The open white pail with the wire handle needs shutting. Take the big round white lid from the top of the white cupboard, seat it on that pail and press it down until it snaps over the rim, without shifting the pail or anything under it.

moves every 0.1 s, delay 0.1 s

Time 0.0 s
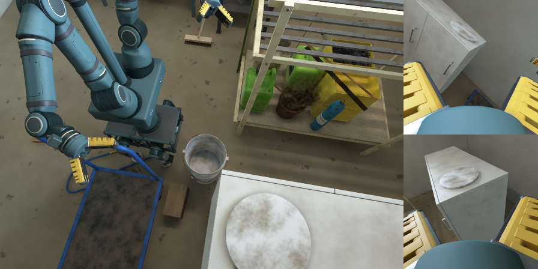C568 R430652288583520448446504416087e385615394 L511654423523513404414457474087e425617492

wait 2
R500500498
R500500494499499501500
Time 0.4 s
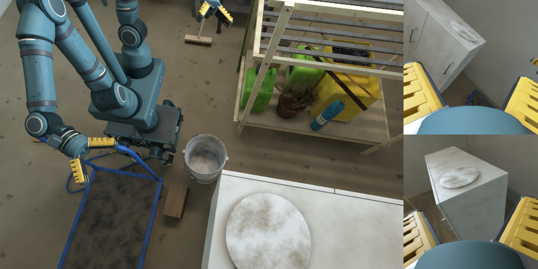C568 R430652288583520448446504416087e385615394 L511654423523513404414457474087e425617492

R499501490498498501500e495498486
R499502486498497502500e492498482
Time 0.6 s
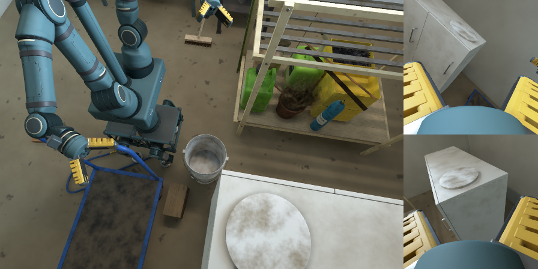C568 R430652287583520448447503416087e385614392 L512654423523513404414457474087e425617492

R500503483497497503500e493498477
R501505480497496503500e494498473
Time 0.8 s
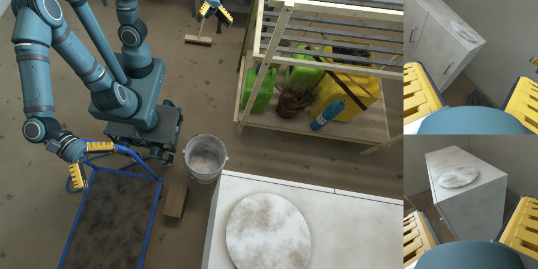C568 R430652284584520450449501414087e383614388 L511654423523513404414457474087e425617492

R503507476496495504500e494498467
R504510472495495505500e496499463
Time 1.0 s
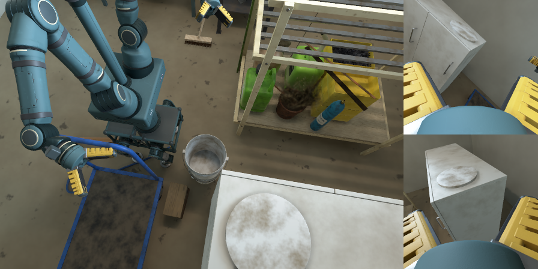C568 R430653280585521452451497413087e381613382 L512654423523513404414457474087e425617492

R506513470495494506500e499501461
R510516469494493507500e502502458
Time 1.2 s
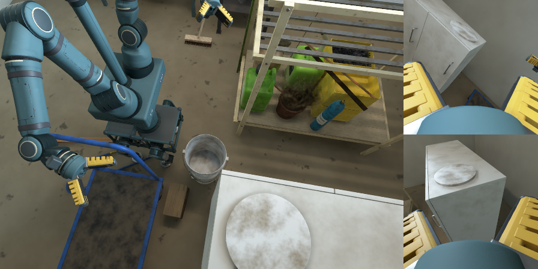C568 R431655274586523455455492411087e381613374 L511654423523513404414457474087e425616492

R513518468493493509500e506503456
R517521468492492510500e510505456
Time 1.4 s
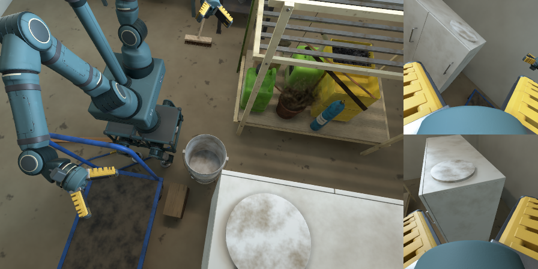C568 R433659267587526459461486409087e381614364 L511654423523513404414457474087e425617492

R521525468491491511500e515507455
R526527469490489512500e521509456
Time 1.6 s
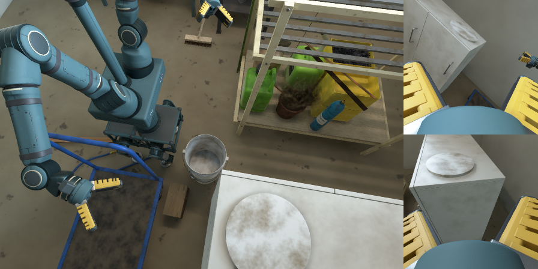C568 R437663260588530462468478408087e383615355 L511654423523513404414457474087e425617492

R530528472489488514500e527510458
R534528475489487514500
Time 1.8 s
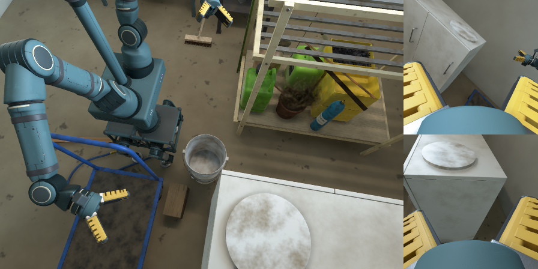C568 R442669253588535467479468408087e388617344 L511654423523513404414457474087e425617492

R537527479488487514500
R540527482486485515500e538514472
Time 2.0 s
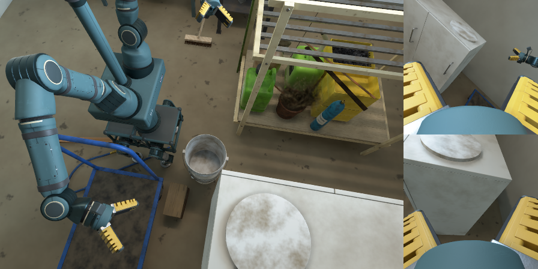C568 R450676247587542473492459409087e395619336 L511654423523513404414457473087e425616492

R543525487485484515500e542514477
R548523491485483515500e545515483
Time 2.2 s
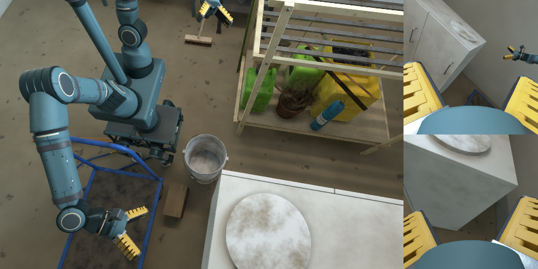C568 R461683242583551480512447416087e408624327 L511654423523513404414457473087e425617492

R547521494485483515500e544515488
R547518498484482514500e544515493
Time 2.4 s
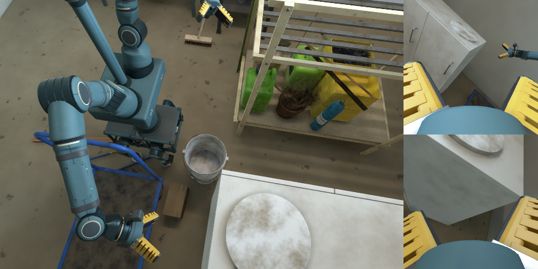C568 R469687241581557483525442422087e413626325 L512654423523513404414457473087e425617492

R545514502484483513500e541514499
R546511506485483512500e539513502
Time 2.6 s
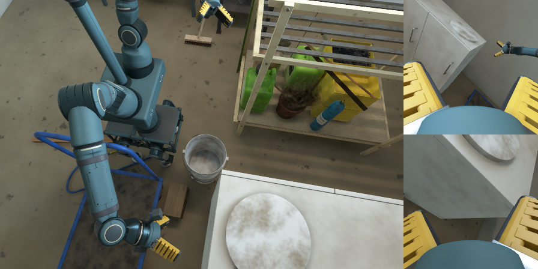C568 R479691240576564487541437434087e423629323 L512654423523513404414457473087e425616492

R544508508486484511500e536513505
R540507509487485510500e533512507
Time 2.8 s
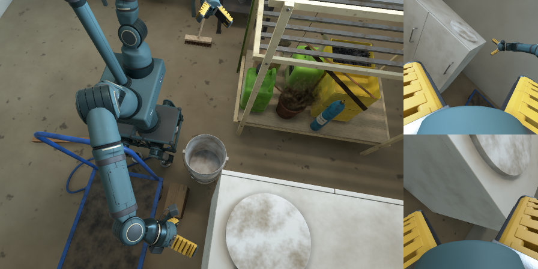C568 R489694241571569489555435448087e432632324 L511654423523513404414457473087e425617492

R535506510488486509500e529510508
R531503510489488507500e524508508
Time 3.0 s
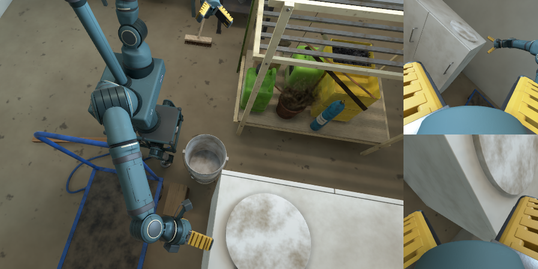C568 R498695243567574490566435462087e440635325 L512654423523513404414457473087e425617492

R526502510491490505500e519507508
R520502508493492504500e515506507
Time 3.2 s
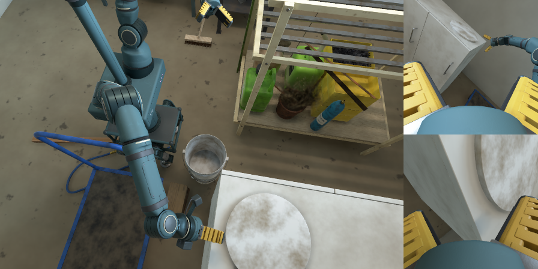C568 R505696246564577490573436475087e445637327 L512654423523513404414457473087e425616492

R515501506495494503500e511505505
R508500503498497502500
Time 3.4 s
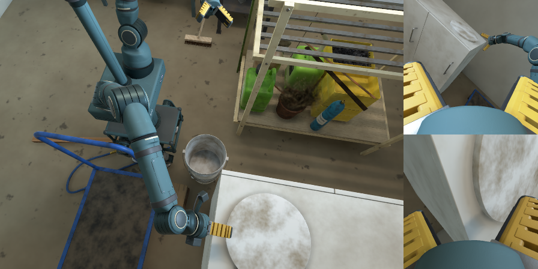C568 R510696248562578490576438483087e449638329 L512654423523513404414457473087e425617492

hold
hold
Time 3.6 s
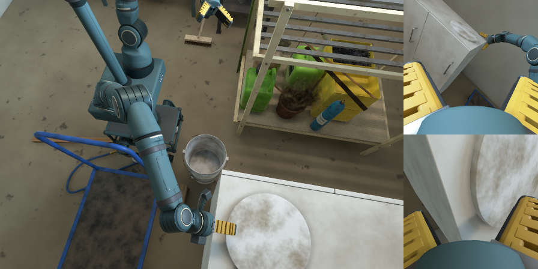C568 R512696248561579490578439486087e450639329 L512654423523513404414457473087e425617492

hold
R504507499
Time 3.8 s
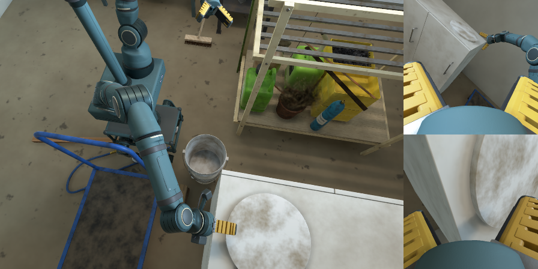C568 R512696248561579490578439486087e450639329 L511654423523513404414457474087e425617492

R508514498
R513523497
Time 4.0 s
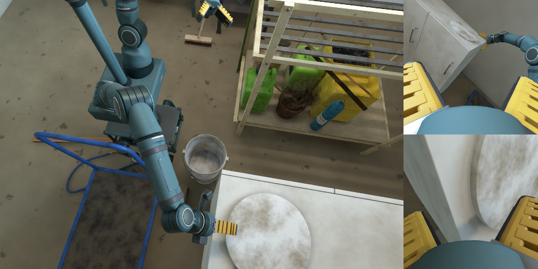C568 R513698248561579490578439486087e451640329 L511654423523513404414457474087e425617492

R515529496
R510527498
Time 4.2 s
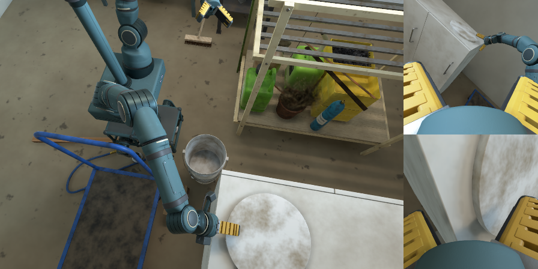C568 R516704248561579490578439486087e453643328 L511654423523513404414457474087e425617492

R504518499
R500511500
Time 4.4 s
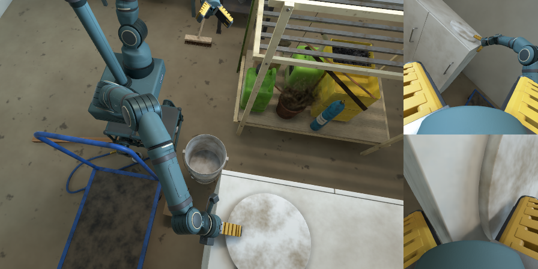C568 R518710247561579490578439486087e455647326 L512654423523513404414457474087e425617492

R500507500
R500504500
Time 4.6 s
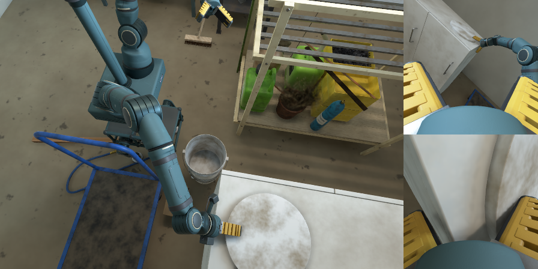C568 R518711247561579490578438486087e456647325 L511654423523513404414457474087e425617492

hold
hold
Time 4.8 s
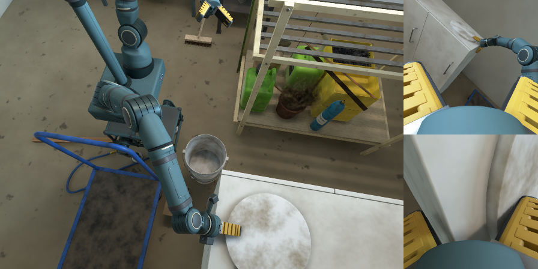C568 R518711247561578490577438486087e455647325 L511654423523513404414457474087e425617492

R497503501
R493504501500500501500
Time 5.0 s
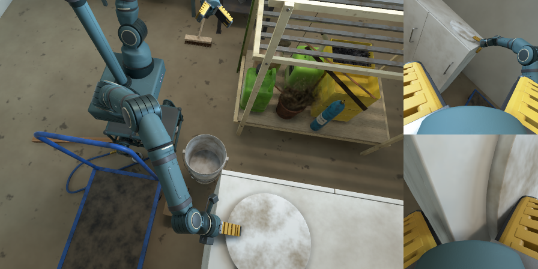C568 R518711247561578490577438487087e455647325 L511654423523513404414457474087e425617492

R486503502
R479503503e493490504
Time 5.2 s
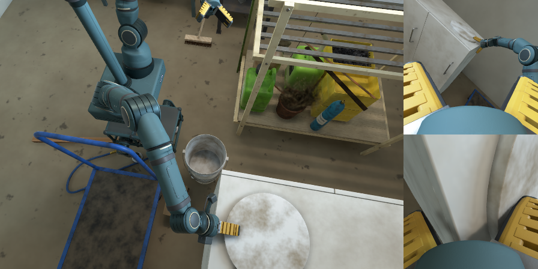C568 R516711247562578489577438487087e455646325 L512654423523513404414457474087e425617492

R475503504
R474503505
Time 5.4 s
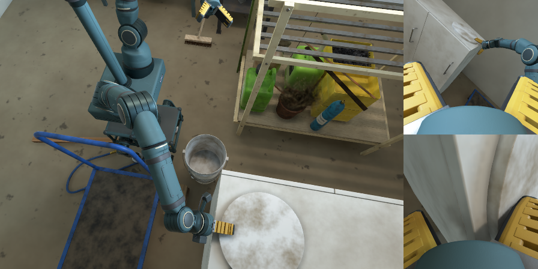C568 R511712248562578489577438487087e453643326 L511654423523513404414457474087e425617492

R472502504
R471502504
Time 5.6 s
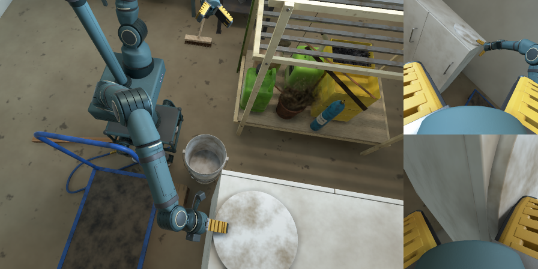C568 R506712249562578489577437487087e450640327 L512654423523513404414457474087e425617492

R473502504
R477502504
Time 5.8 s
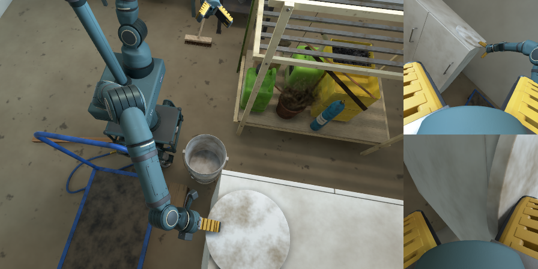C568 R500711250562578489577438487087e446637327 L511654423523513404414457474087e425617492

R483502503
R489502501
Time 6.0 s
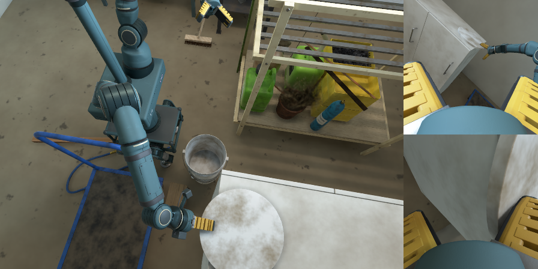C568 R496711251561578489577438487087e443635327 L511654423523513404414457474087e425617492

R495502501
hold
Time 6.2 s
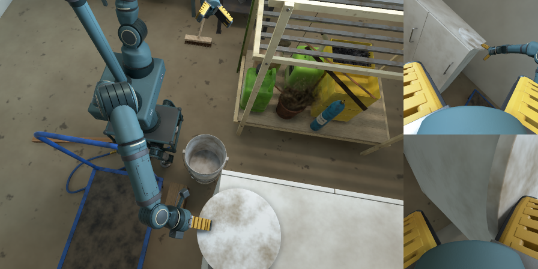C568 R494711251561578489577438487087e441634327 L511654423523513404414457474087e425617492

hold
R501500500499499497500
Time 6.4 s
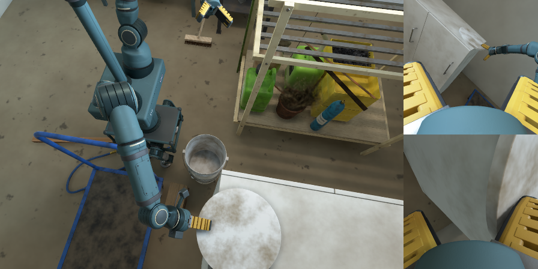C568 R494712251561578489577438487087e441634328 L511654423523513404414457474087e425617492

R503497499498499491500
R506493499498500484497e488498494
